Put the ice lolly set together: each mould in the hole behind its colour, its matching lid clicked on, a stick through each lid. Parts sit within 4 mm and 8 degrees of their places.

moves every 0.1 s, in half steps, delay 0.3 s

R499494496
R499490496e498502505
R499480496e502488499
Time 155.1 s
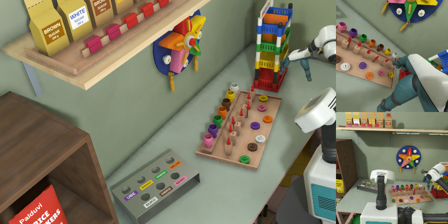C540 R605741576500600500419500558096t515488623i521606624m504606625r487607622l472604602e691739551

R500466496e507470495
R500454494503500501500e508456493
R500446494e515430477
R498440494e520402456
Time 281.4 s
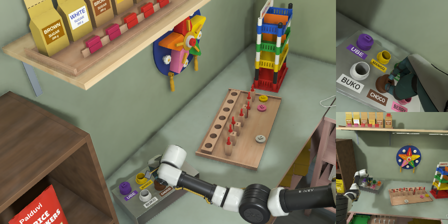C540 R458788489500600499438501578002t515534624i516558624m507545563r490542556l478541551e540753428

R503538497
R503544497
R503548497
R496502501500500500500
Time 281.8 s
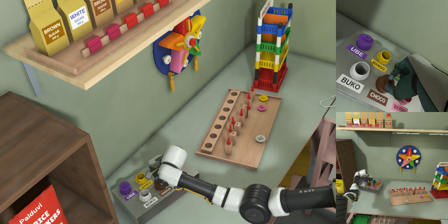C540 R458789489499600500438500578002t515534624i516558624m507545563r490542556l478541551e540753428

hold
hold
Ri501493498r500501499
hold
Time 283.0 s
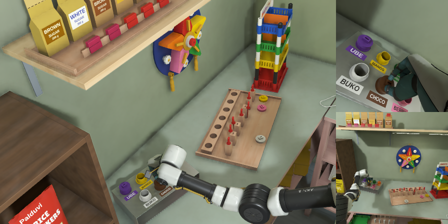C540 R458788489499600499438500578006t515530624i516558624m507545563r490543556l478541551e540753428

R575462541500506500500i499503501m500499505r500500504l500499503
R595476554498508501500i499504501m500497506r500499503
R598482558498508501500m499499506r500498506l501499505
R598486558499508503500
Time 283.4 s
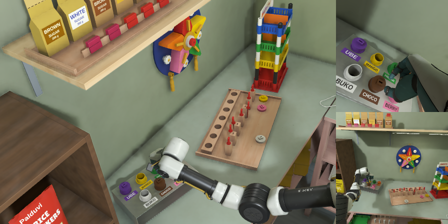C540 R463781492499600500439500579010t515528624i516561624m507545564r490542557l478541552e541753429

R597490554499506503500m500501504r500500504l500500503
R597492554500506500500m500501503r500500502l500500502
R596492556500508500500m500500502r500500502
R597494556498508501500m500500502
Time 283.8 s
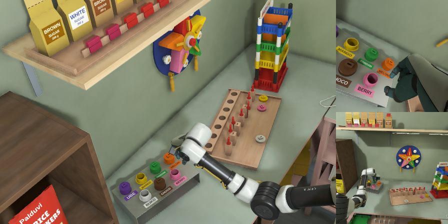C540 R484778505497600499444499583011t515528624i515565625m506543570r490540563l479539557e552762437

R597496556498508501500l501500501
R597498556500508500500r500500501
R597498556500508500500
R597500556499506503500
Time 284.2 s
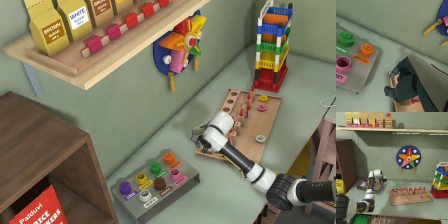C540 R504777517496600498448500585011t515528624i515565625m506543573r490541565l478539559e567768448

R597502556499506503500
R597506556498508501500
R596510556500508500500
R596514556501508502500
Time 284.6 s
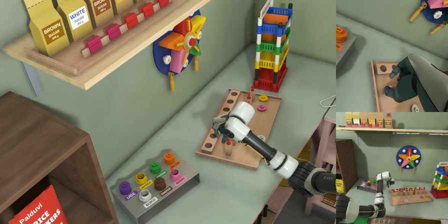C540 R525778530495600498452500588012t515528624i515565625m507543574r490541566l479539559e588768460

R595518554499508503500
R594522553499508503500
R592530551501508502500
R583542546501508502500
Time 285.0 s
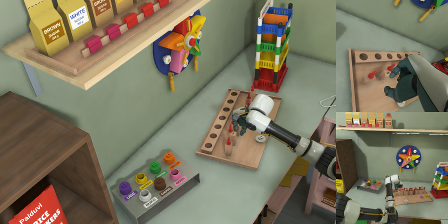C540 R545781542494600497458500591012t515528624i515565625m507543574r490541566l479539559e613761469

R573552541501506502500
R552562530500506500500
R532562518500506500500
R512538504
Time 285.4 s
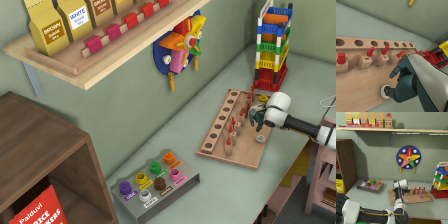C540 R564790553493600497463500593012t515528624i515565625m507543574r490541566l479539559e632749473

R504512499
hold
hold
hold
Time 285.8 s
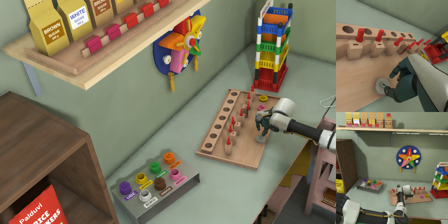C540 R570800557492600497465500594012t515528624i515565625m507543574r490541566l479539559e633751471

hold
hold
R499494496
hold
R499496498
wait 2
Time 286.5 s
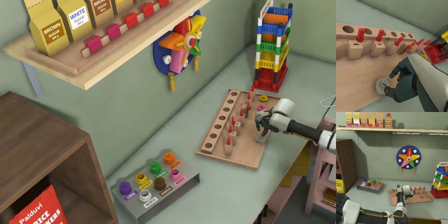C540 R570800557492600497465500594012t515528624i515565625m507543574r490541566l479539559e633752471

R501512497
R502526495
R502530495499500503500
R501522497
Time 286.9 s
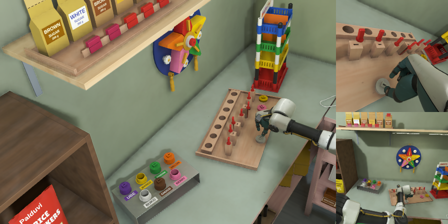C540 R570800557492600497465500594012t515528624i515565625m507543574r490541566l479539559e633752471

R501514497500500500500
R499506498
hold
hold
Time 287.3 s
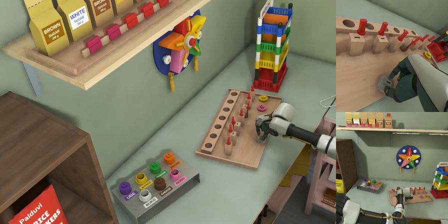C540 R570807557491600497465500594012t515528624i515565625m507543574r490541566l479539559e631755470

hold
Rt500505500i500495500
hold
Ri500495500
Rt500504500i501495500
Rt500504500i501495500
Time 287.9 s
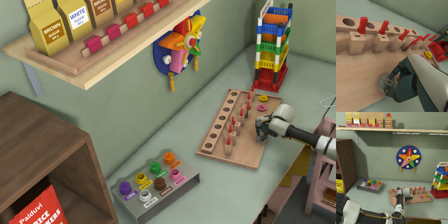C540 R570807557492600497465500594010t515529624i515564625m507543574r490541566l479539559e630756469

Rt500499500i500498500
Rt501504498i501495498r500500499
Rt501510497i501491496m500500497r500500497l500500497
Rt502514496i502488496
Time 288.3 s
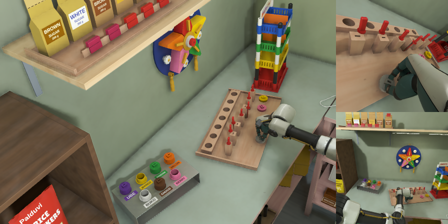C540 R570807557492600497465500594003t515533625i516559626m507543574r490541566l479539559e630756469

Ri502489496m500500497r500500497
Rt501512496m500500497r500500497l501501498
Ri502488496m500500497l501501498
Rm500500497r500500497l501501498
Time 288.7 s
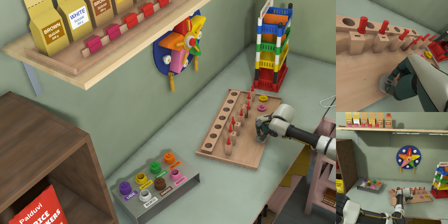C540 R570807557492600497465500594002t515534624i516558625m507543572r490540564l479540557e630756469

Rm500500497l500500498
R500480496m500500497r500501497l500500498
R500450496
R499420498m500500497r500501498l500501498
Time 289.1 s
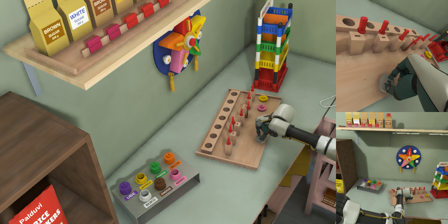C540 R570807557492600497465500594002t515534624i516558625m507543568r490541561l479541555e630756469

R499402498
R482404485500498500500
R451422467500496500500m500501499r500501499l500501499
R426446449500494500500
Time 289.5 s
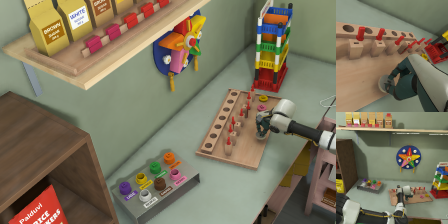C540 R570799557492600497465500594002t515534624i516558625m507544565r490541558l479541552e634750472

R409462440500492500500
R404474437500492500500
R400480437500492500500
R402484436500492500500
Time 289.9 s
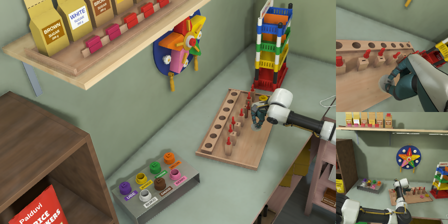C540 R561783551492600497463500593002t515534624i516558625m507544563r490542556l478542551e633746474

R402486436500492500500
R404488437500494500500
R404490435500494500500
R404492435500492500500
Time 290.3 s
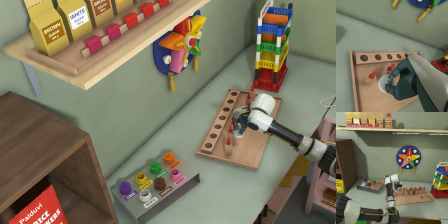C540 R540779538492600497458500591002t515534624i516558625m507545563r490542556l478542551e612761469

R404492435500492500500t502511497r499501499
R404494435500492500500
R404494437500494500500
R404496435500494500500
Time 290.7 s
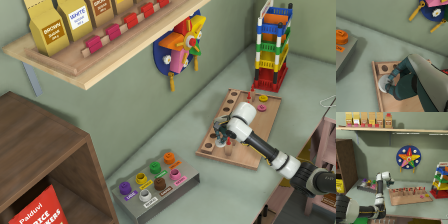C540 R520777525492600496453500588002t515534624i516558625m507545563r490542556l478542551e587769459

R404496435500492500500
R404498435500492500500
R404498435500494500500
R406500437501494502500
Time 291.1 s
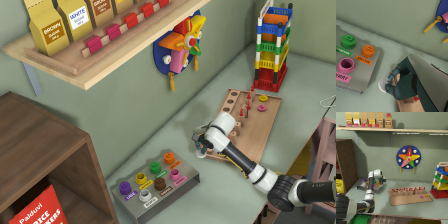C540 R499777512492600495449500586002t515534624i516558625m507545563r490543556l478542551e566768446

R404500435501492502500
R404502435502492499500
R404502435500494500500
R407506439501494502500
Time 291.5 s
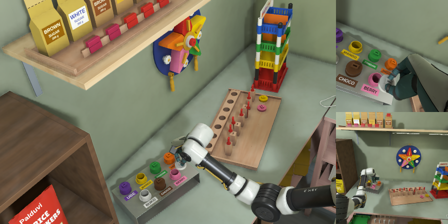C540 R478777499493600495444500583002t515534624i516558625m507545563r490543556l478542551e551763435

R415508444501494502500
R428512450501494502500
R442516460501496502500
R464516473500496500500
